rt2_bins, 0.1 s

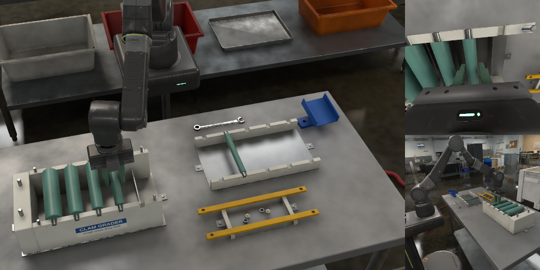R 602 -236 103, 1 0 -100, 1 100 0, 30. Base. Camera 1532 -278 1167, -68 21 -70, 28 96 2

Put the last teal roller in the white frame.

0 128 128 132 128 128 128 167 128 128 128
